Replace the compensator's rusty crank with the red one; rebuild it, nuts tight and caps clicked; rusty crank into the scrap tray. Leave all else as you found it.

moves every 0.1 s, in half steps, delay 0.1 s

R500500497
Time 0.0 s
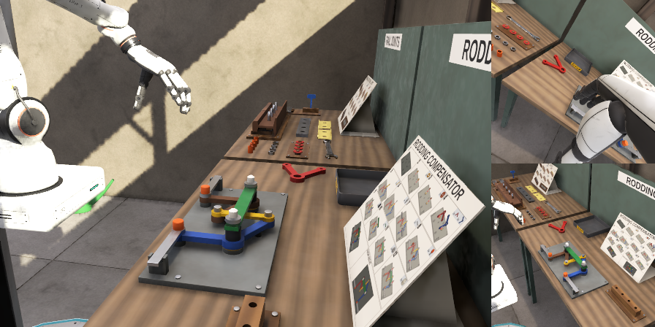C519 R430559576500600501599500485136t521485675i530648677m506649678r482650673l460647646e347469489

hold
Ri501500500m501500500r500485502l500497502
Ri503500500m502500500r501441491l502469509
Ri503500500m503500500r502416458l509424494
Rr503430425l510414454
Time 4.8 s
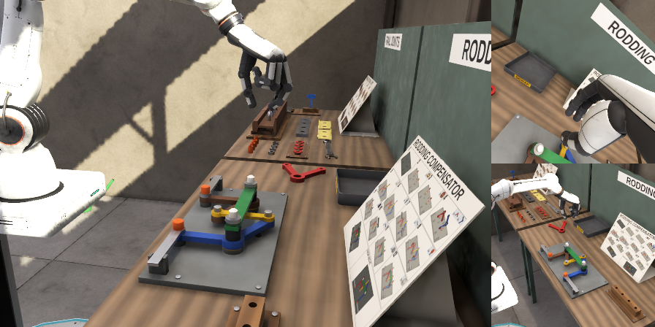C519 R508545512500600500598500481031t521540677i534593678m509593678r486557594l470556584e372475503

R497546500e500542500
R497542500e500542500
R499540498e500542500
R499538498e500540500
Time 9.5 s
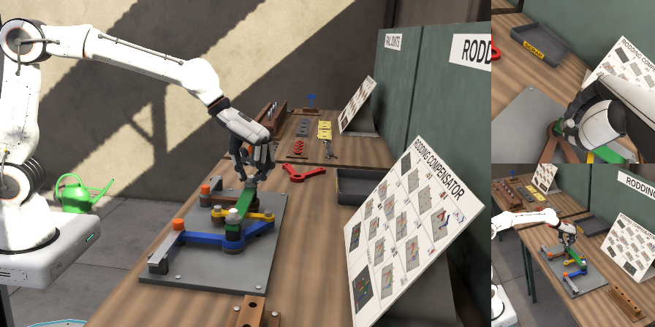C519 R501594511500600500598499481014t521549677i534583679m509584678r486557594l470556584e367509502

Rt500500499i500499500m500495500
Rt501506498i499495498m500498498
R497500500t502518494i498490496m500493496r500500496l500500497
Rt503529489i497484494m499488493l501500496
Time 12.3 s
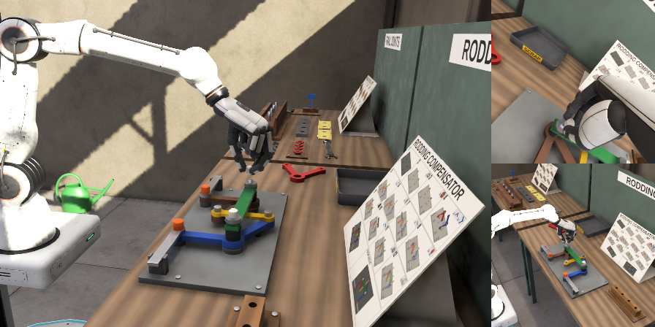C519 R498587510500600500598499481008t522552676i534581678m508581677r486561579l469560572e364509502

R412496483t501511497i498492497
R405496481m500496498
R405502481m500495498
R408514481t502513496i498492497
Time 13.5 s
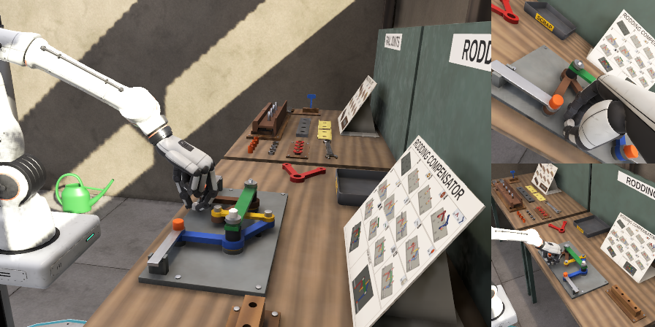C519 R464614503501600500598500481010t521551676i534582678m509582678r486561579l469560572e336508500

Rt501508498i499494499m500497499
Ri499494498
R498498501
hold
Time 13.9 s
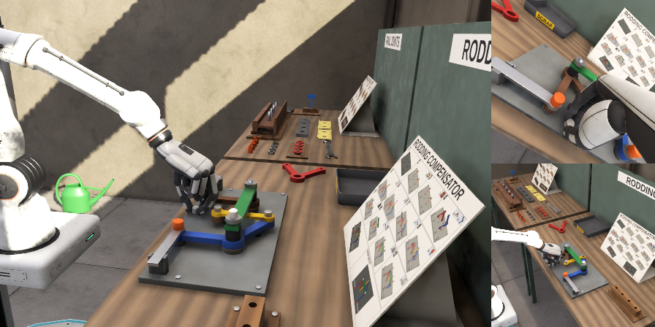C519 R464614503501600500598499481010t521550677i534581678m509582678r486561579l469560572e337508500

hold
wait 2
R500498497
hold
hold
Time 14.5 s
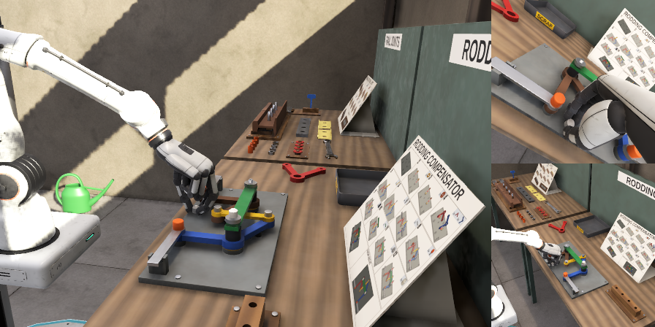C519 R464614503501600500598499481010t521550677i534581678m509582678r486561579l469560572e337508500

R500500500
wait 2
R499498498t501504499i499497499m500498499
R499496498t500499500i500499500m500499500
Ri500501500m500501500
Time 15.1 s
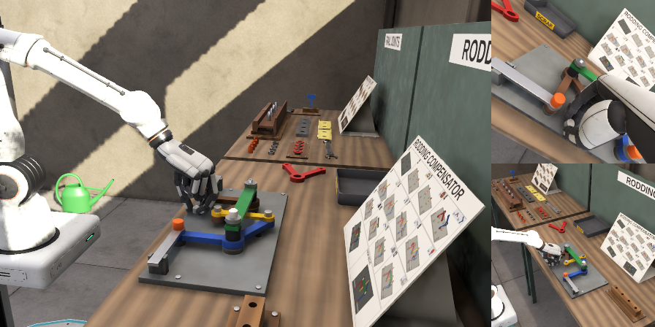C519 R464614503501600500598499481010t521550677i534582678m509582678r486561579l469560572e337508500

Rt500499500i500502500m500502500
Rt500498500i500503500m500503500
R500496500t500497500i500503500m500503500
R500476500t500492500i500509500m500509500r500498505l501498505
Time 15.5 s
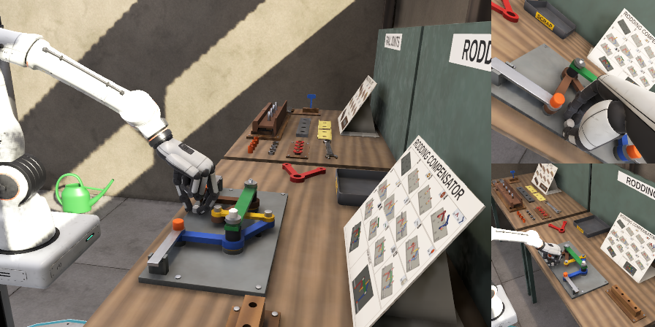C519 R464614503501600500598499481015t521548677i535584678m509584678r486561579l469560572e337508500

R499452498i499508500l500498505
R502430496r500497509l501497508
R504416492r500499506l500499505
R509410482r500500505l500500504
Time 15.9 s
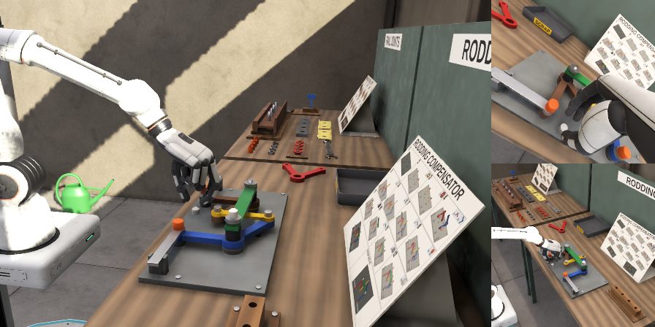C519 R464605503501600500598499481031t521541677i534593678m509593678r486559585l469557577e333508500

R515414469r500500503l501500502
R527434448r500500503l501500502
R537460429l501500502
R545482417r500499502l500500502
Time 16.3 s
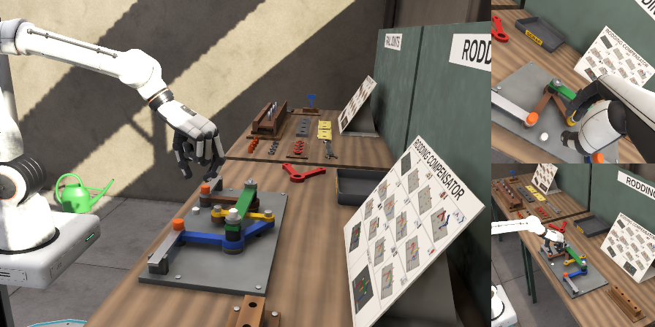C519 R468587496501600500598499481032t521540677i534593678m509593678r486558591l470556582e332508501

R547494413r500499502l500499502
R545500411
R544500413
R545502411l501500500
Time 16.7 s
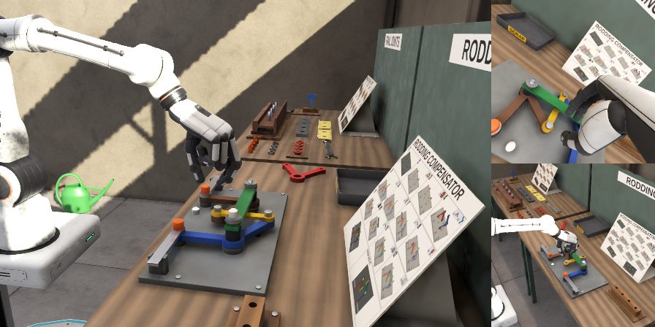C519 R478585478500600501598500481032t521540677i534593678m509593678r486557594l469555584e345507501

R544504413
R539510422
R532516436
R519516463
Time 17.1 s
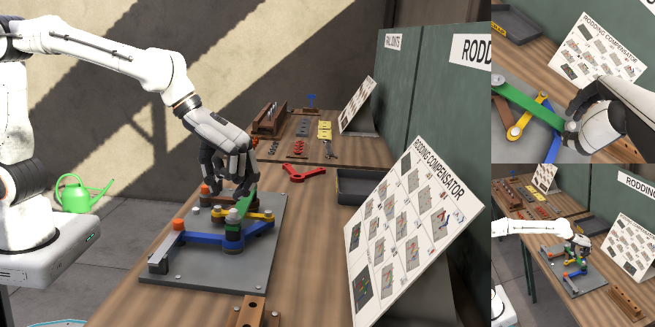C519 R488586460500600501598500481032t521540677i534593678m509593678r486557594l470556585e359508496

R504510489
hold
hold
hold
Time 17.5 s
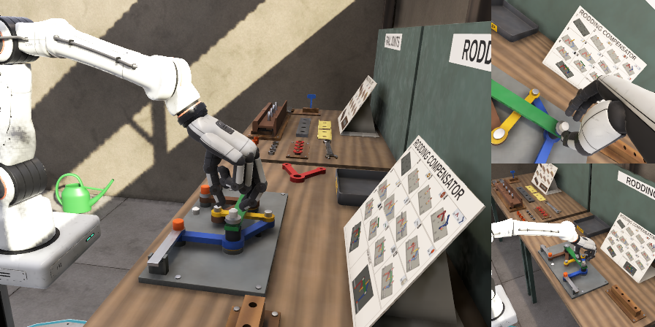C519 R490588455500600500598500481032t521540677i534593678m509593678r486557594l470556585e362509494

hold
hold
R498498501
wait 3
R497518503t500506500i500494500m500495500
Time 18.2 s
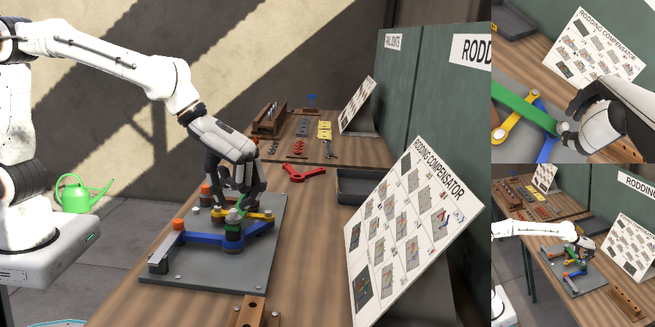C519 R490588455501600500598499481032t521540677i534593678m509593678r486557594l470556585e362508494

R497534503
R497532500t500506500i500493500m500495500
R499514498t500505500i500493500m500495500
Rt500505500i500494500m500495500
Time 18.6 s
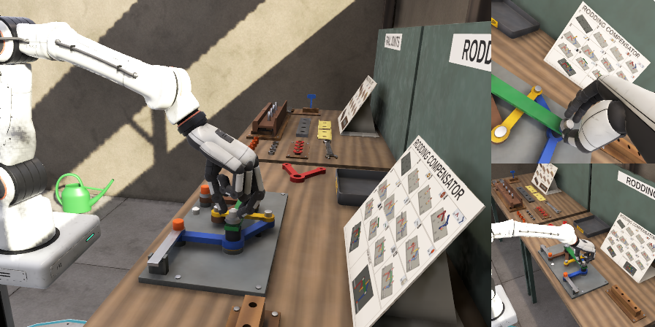C519 R490593456501600500598500481020t521546677i534587678m509588678r486557594l470556585e363509494

R498500501t500505500i500493500m500495500
Rt500501500i500498499m500495500
Rt500502499i499497499m500499500
Rt502514495i498492497m500495497r500500498l500500498
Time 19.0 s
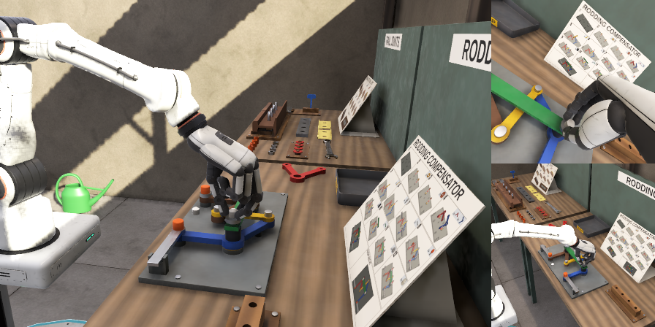C519 R490594456501600500598499481012t521549677i534581679m509583679r486557594l470556585e363509494

Rt503525491i497487495m499490494r500500496l501500496
Rr500500496
R497498500r500500496l501501496
Ri498487495m500491496r500500496l501501496
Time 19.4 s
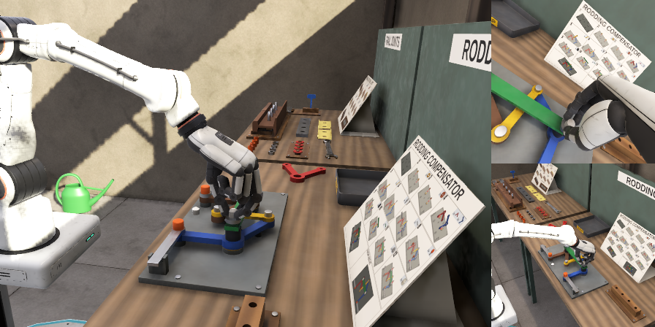C519 R490594456501600500598499481010t521551676i534581678m509582677r486557590l470556581e363509494

Rr500500496
Rr500501496l500501497
R498496501r500501496l500501497
R498492501
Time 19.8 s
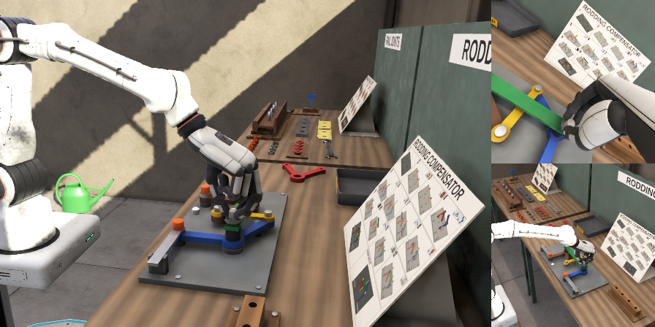C519 R490594456501600500598499481009t521551676i535581678m509582677r486557585l470557576e363509494

R497488500r499501496l500501497
R497486500t503525491i496485495m499489495
R500482500t503528489i496485494m499487494r499502498l500501498
R500480500t504531488i496483494m499486493r500502499l500501499
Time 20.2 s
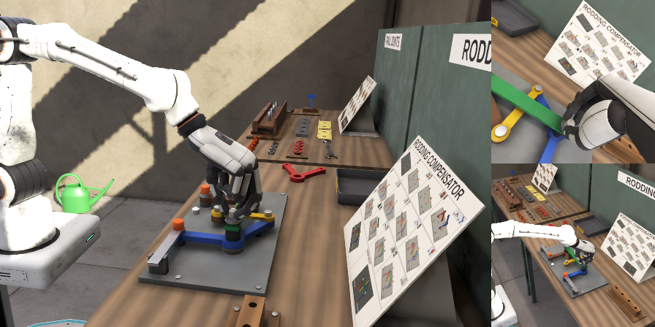C519 R490594456500600500598500481009t521552676i534580678m509582677r486558581l469558573e362509494

R497484500t504531488r500502499
R497494500r500502499
R497492500
R497490500
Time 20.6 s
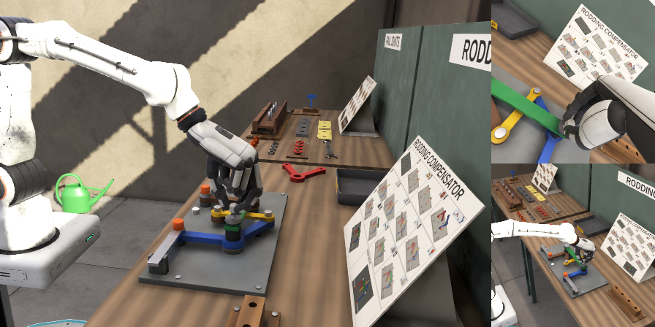C519 R490591456501600500598499481008t521552676i535580678m509582677r486561580l469559572e362508494

R497488500
R498484501
R498484501
R497490500
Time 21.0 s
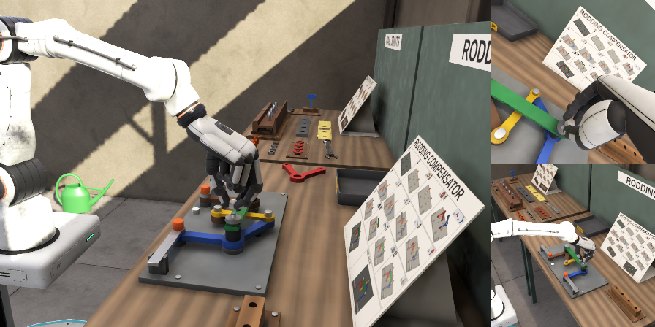C519 R490588456501600500598499481008t521552676i535580678m509582677r486561580l469559572e362508494

hold
hold
R500498500
R497498503t504527489i496485494m499487494
R483498517t503523492i496487495m499490496
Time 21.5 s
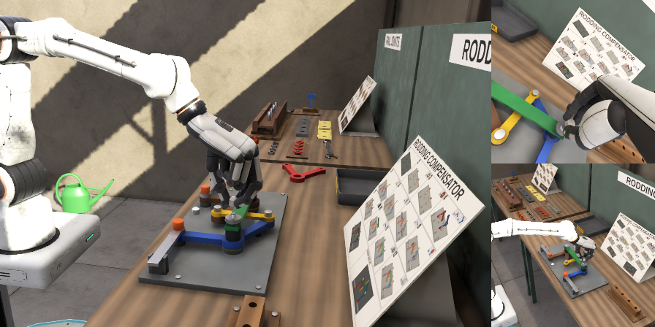C519 R490587456501600500598499481008t521552676i535580678m509582677r486561580l469559572e362508494

R466498537t503520493i497489495m500491496
R448498560t503517494i497490496m500492496
R434498574t503515495
R430498581t503514496i497491497m500493497
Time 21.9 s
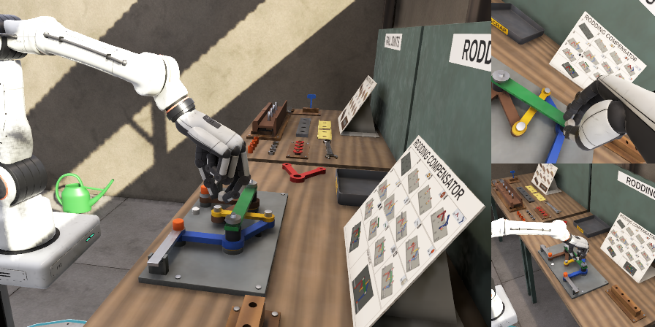C519 R482587465501600500598499481009t521552676i534580678m509583677r486561580l469559572e353507498

R430500581t502514496i498491497
R431510580t502514496m500494498
R434524574t502513496i498492498
R453552553
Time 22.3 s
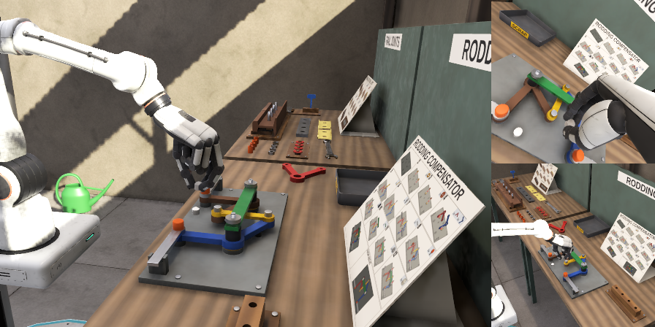C519 R467589483502600499598498481009t521551676i534580678m509583678r486561580l469559572e334508503

R472578532
R489592515
R497592505
R498572501t502512496m500494497
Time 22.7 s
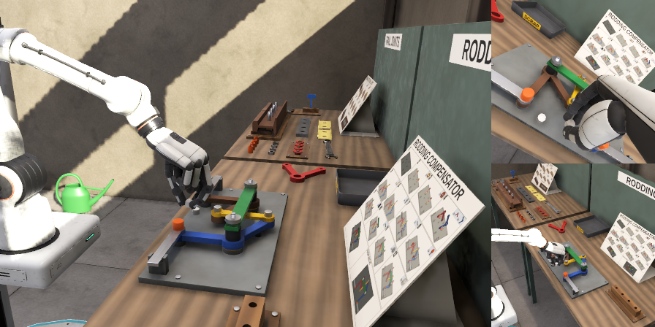C519 R461606489501600500598499481009t521551676i534580679m509583678r486561580l469559572e330509502

R499544498500500500500
R499518498
Rt502512497i499493497
hold
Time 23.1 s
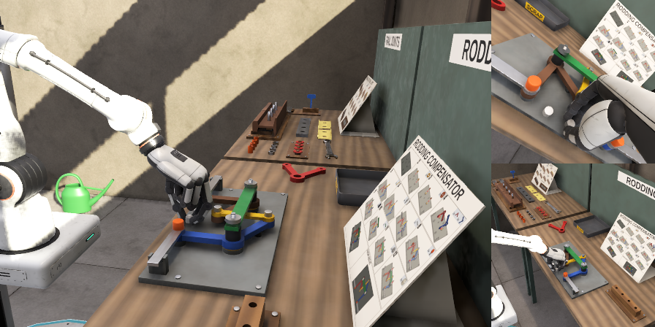C519 R461615489500600500598500481009t521551676i534580679m509583678r486561580l469559572e335508502

hold
Rt501510497i498495498m500496498
R499496498t500503499i499498499m500499499
Rt500499500i500501500m500501500
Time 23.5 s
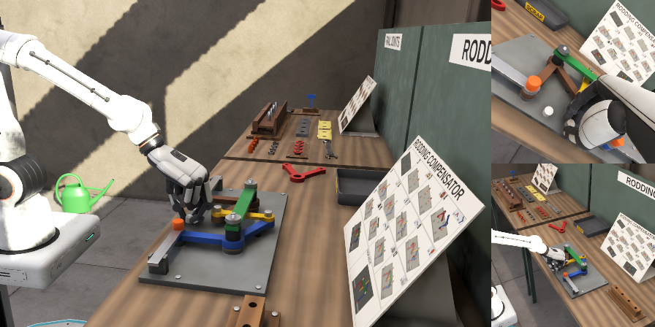C519 R461614489501600500598499481010t521550677i534580678m509583677r486561580l469559572e335508502

Rt500498500i500501500m500501500
Rt500498500i500502500m500502500
R500494500t500498500i500502500m500502500
R500476500t501495500i500507500m500506500r500499502l500499502
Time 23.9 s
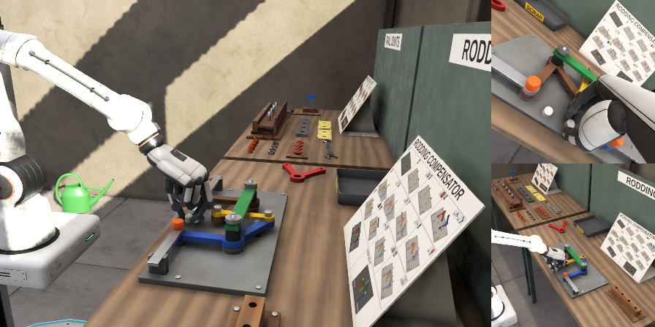C519 R461614489501600500598499481015t521548677i534582678m509585678r486561580l469559572e334508502

R500452500t501490500i500513500m500511500r500500505
R503432500t500486500i499516500m500515500r500498505l501497507
R508420504t500490500m500509500r500497509l501499504
R519416510500502500500m500504500l501498507
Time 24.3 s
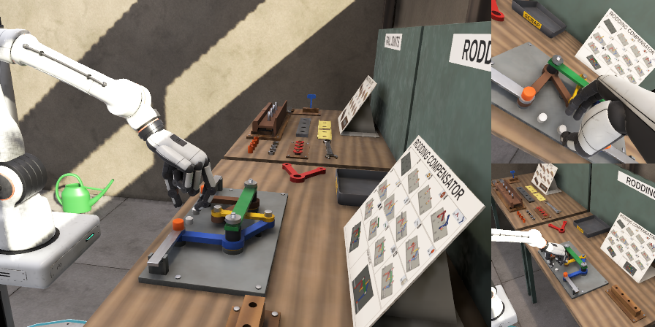C519 R462603489501600500598499481041t521536677i534597678m509598678r486559585l469557577e331509502

R534422518500506500500r500499507l501499506
R557444530500508500500r500500503
R573470540500510500500r500500503
R583490545500512500500l500500501
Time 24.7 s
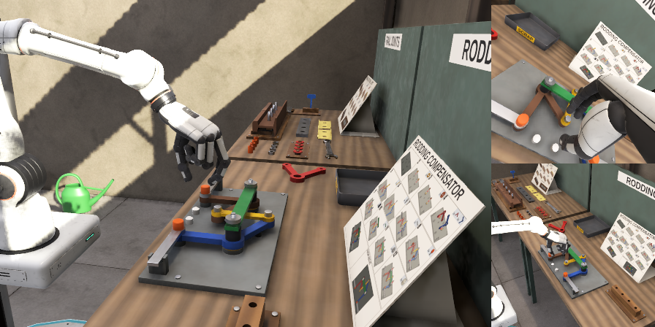C519 R471588494501600500597499476046t521533677i533600678m509600678r486557593l470556584e334508501

R586498545499512498500
R584500547499512496500
R581502546500512494500
R575512542500510497500
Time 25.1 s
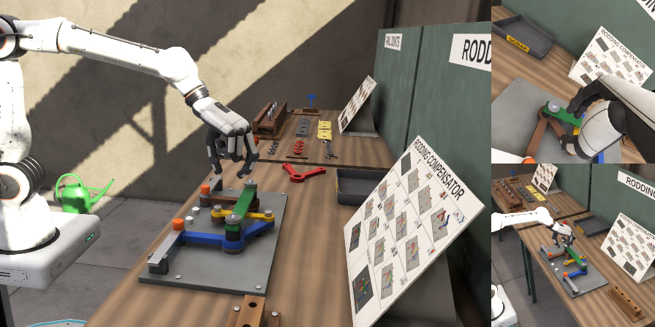C519 R490587505502600499594498467046t521533677i533600678m509600678r486557594l470556584e353507501

R565522534500508497500
R537524519
R510520505
R496510498500500497500
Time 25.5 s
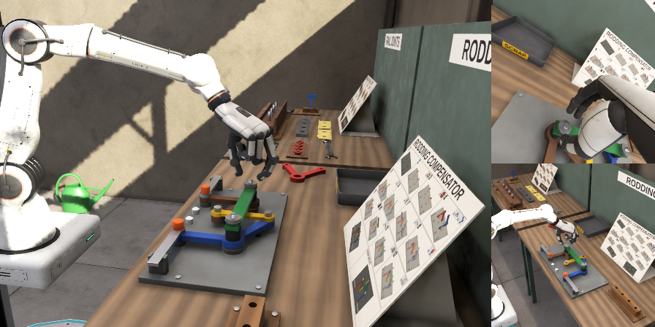C519 R501592511502600499592498462046t521533677i533600678m509600678r486557594l470556584e367509503

hold
hold
hold
hold
hold
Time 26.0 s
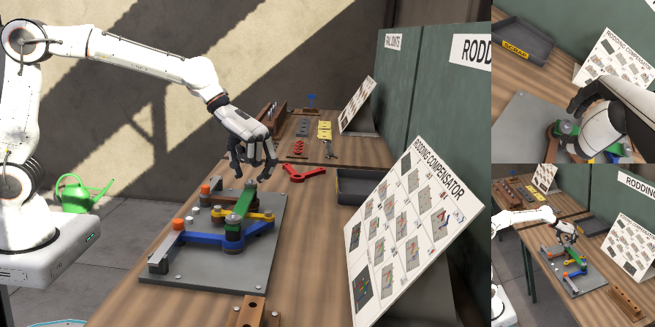C519 R501593511503600499592497462046t521533677i533600678m509600678r486557594l470556584e367509503

R497498497
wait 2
R499498498
hold
R499506498t500505500i500494500m500496500
R497520500
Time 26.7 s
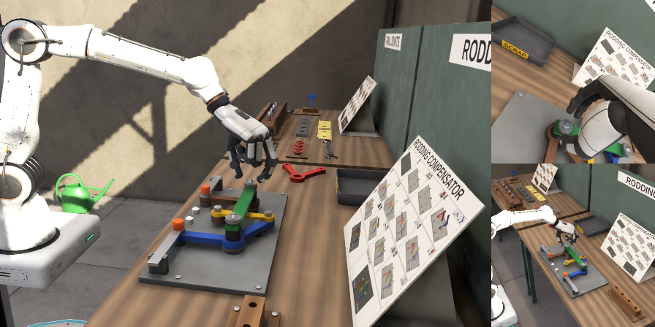C519 R501593511503600499592497462046t521533677i533600678m509600678r486557594l470556584e367509503

R497526500t500505500i500494500m500496500
R497518500t500504500i500494500m500496500
R499506498t500504500i500494500m500496500
Rt500504500i500494500m500496500
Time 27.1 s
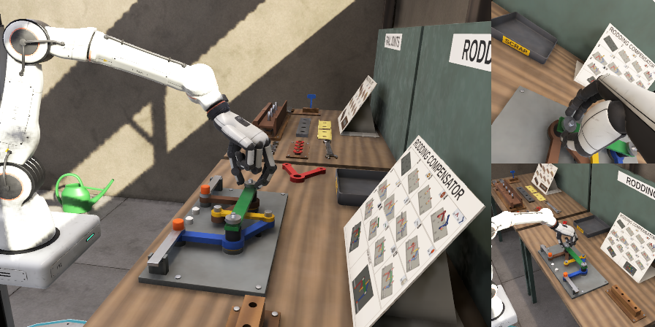C519 R501597511503600499592497462032t522539677i533592678m509594678r486557594l470556584e368510503

Rt500505500i500499500m500496501
Rt500500499i500497499m499500500
Rt501516495i499490497m499493497r500500498l501500499
Rt503531489i497482494m499486493r500500496l501500496
Rt503531490m500486494r500500496
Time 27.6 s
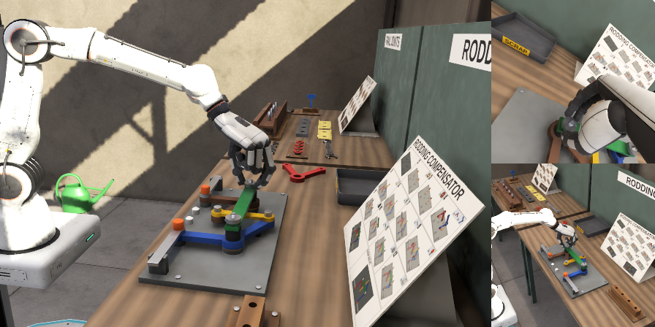C519 R501597511503600499592497462027t522542676i534589678m509592678r486557594l470556584e368510503

Ri497483494r500500496l501501496
R499498498502494499500r500500496l501501496
R497498497502482499500r500500496
R497498497500470500500t502530490r499501496l500501497
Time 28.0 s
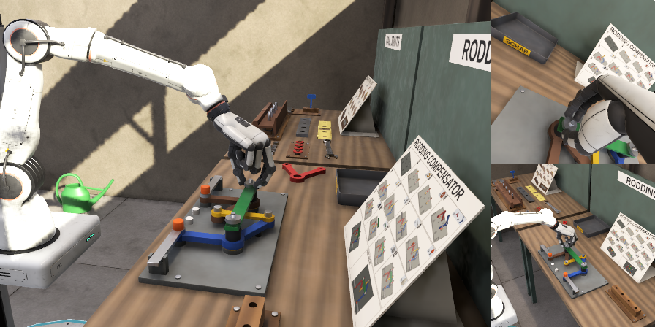C519 R501598511503600499594497465025t522544676i534588678m509591677r486557587l471557578e367509503

R497498497500462500500t502532489i497482494m499486494r499501496l500501497
R497498497500456500500t503538485i496479493m499483493r500501496l500501497
R497498497502456499500t504542483i496477492m499480492r500501496l500501497
R497498497502456499500
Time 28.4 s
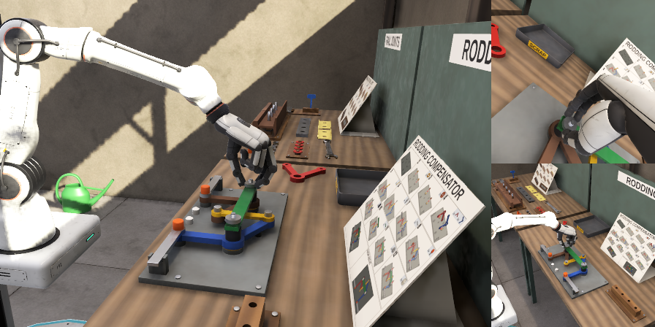C519 R501598511503600499600497494024t522544676i534588678m509591677r486558583l470558574e366509501

R499498496502456499500i496477491m499480491r499502498l500501498
R499498496502458499500l500501499
R499498496502456499500
R499498496502458499500r500502499
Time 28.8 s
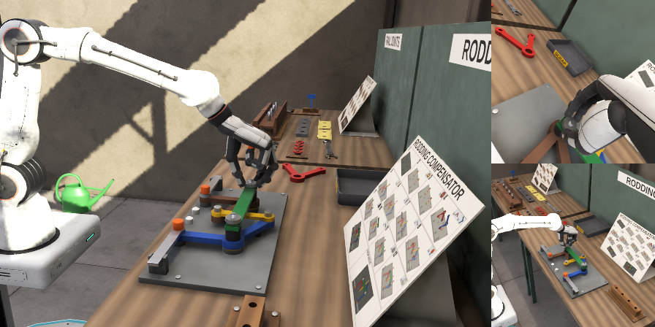C519 R501598511503600500597497523024t522544676i534588678m508590677r486559580l469559572e368510500

R499498496503466500500
R500498497503476500500
R500498497502488499500
hold
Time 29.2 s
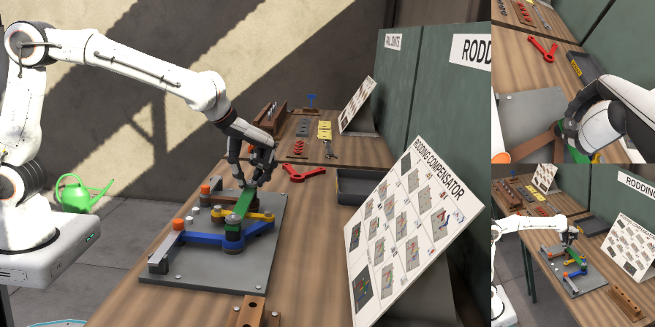C519 R501598511503600501588497547024t522544676i534588678m508590677r486561580l469560572e373511498

hold
R500496497500500500500t503534487i497481493m500484493
Rt501513496i499493498m500494498
Rt500499500i500501500m500501500
